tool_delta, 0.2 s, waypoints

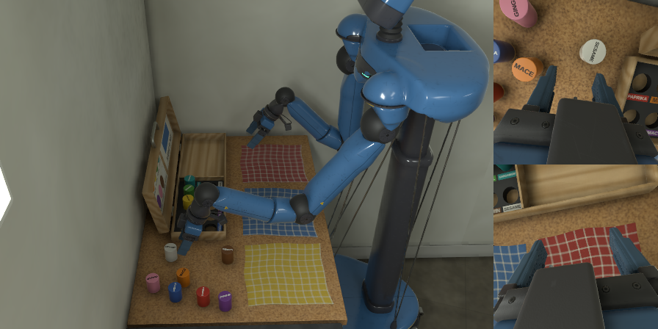R 23 1196 1765, -57 82 -2, -3 0 100, 94. L -198 1240 1218, -38 93 -1, -2 0 100, 54. Base. Camera 2154, 0 60 80, 100 -1 0

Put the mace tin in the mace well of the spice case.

R500500500500500500500 L499454499500500499500 B500500500
